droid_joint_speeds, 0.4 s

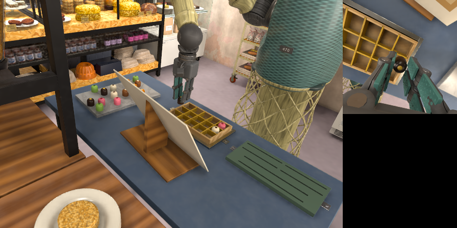R joints 128 36 36 111 -68 -55 51, 696 -212 99, 0 0 -100, 4 -100 0, 25. Torso joints 659. Camera 1456 272 586, -69 -48 -54, -61 78 10

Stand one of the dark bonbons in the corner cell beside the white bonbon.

[-0.15, -0.41, 0.18, -0.23, 0.16, 0.03, 0.36, 0.79, -0.001]
